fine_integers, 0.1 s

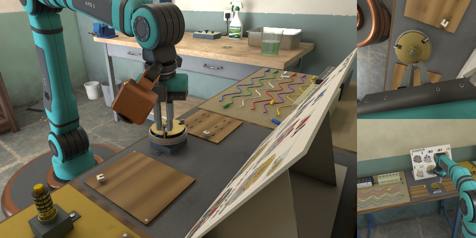R 677 -119 81, 0 0 -100, 92 40 0, 15. Camera 1003 -559 371, -49 75 -45, 85 53 -3
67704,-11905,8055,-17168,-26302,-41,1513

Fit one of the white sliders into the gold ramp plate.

67724,-11887,7527,-17176,-26307,-32,887
